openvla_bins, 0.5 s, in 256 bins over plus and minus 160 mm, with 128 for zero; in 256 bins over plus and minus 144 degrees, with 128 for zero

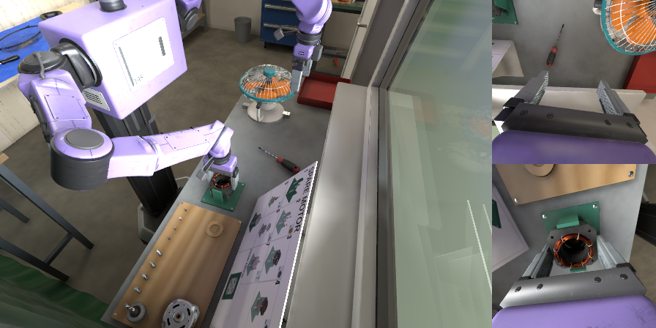R -81 60 858, -1 65 76, -94 -26 21, 80. L 179 -280 826, -1 65 76, 46 -67 58, 94. Base. Camera 755, 1 -65 -76

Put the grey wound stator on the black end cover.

127 129 129 128 128 128 255 128 128 128 128 128 128 255 128 128 128
